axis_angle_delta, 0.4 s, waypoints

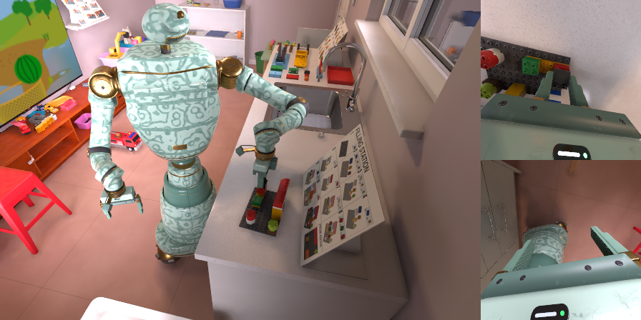R 362 -241 335, 0 0 -100, 0 -100 0, 110. L 452 285 493, 0 0 -100, -86 52 -1, 31. Base. Camera 1136 41 1196, -75 17 -64, 22 98 1

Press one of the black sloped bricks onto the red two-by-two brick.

right position: 0.0 0.0 0.0
left position: 0.0 0.0 -0.3; rotation: 0.16 -0.44 -0.89 0.1; gripper: 2.1
base: 0.0 0.0 0.0
